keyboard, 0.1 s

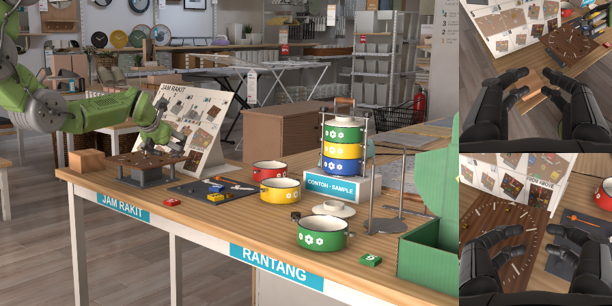R -180 356 1631, 27 66 70, 93 1 -37, 32, tips 18 -24 130, 18 23 130, -18 24 130, -18 -24 130. L -532 265 1782, 78 62 13, 17 0 -99, 21, tips 18 18 147, 18 -18 147, -18 -18 147, -18 18 147. Base. Camera 462, 0 22 98, 100 0 0

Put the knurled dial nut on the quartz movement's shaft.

R> d18 f1 s13 e2 z2
